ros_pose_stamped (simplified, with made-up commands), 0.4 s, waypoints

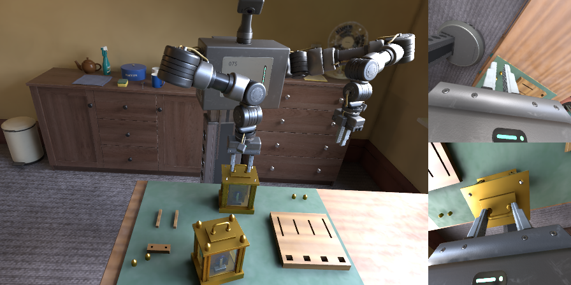R 431 -90 183, -1 1 -100, -22 -98 -1, 49. L 377 340 238, 0 0 -100, 99 17 0, 14. Base. Camera 1220 -406 765, -84 22 -50, 22 97 7
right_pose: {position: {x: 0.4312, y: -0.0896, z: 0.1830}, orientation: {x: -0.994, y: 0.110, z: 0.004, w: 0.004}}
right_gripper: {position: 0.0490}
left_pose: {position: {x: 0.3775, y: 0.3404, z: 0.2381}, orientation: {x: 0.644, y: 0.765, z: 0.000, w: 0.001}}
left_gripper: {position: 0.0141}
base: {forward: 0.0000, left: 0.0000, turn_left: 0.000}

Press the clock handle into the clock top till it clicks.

right_pose: {position: {x: 0.4312, y: -0.0896, z: 0.1870}, orientation: {x: -0.994, y: 0.110, z: 0.010, w: 0.001}}
right_gripper: {position: 0.0391}
left_pose: {position: {x: 0.3806, y: 0.3400, z: 0.2374}, orientation: {x: 0.643, y: 0.765, z: -0.003, w: -0.001}}
base: {forward: 0.0000, left: 0.0000, turn_left: 0.001}
